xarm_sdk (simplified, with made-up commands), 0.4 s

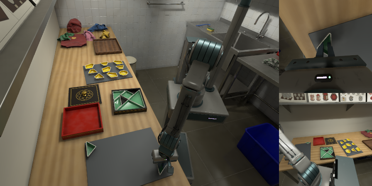R 461 -176 29, 1 -1 -100, 21 -98 1, 12. Base. Camera 839 -303 802, -77 -2 -64, -8 99 6
arm.set_servo_cartesian([461.3, -176.5, 29.4, 179.4, -0.2, 12.3])
arm.set_gripper_position(93)
base.move(0.0, 0.0, 0.0)

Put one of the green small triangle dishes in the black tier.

arm.set_servo_cartesian([454.7, -185.9, 70.0, 179.7, -0.1, 11.1])
arm.set_gripper_position(139)
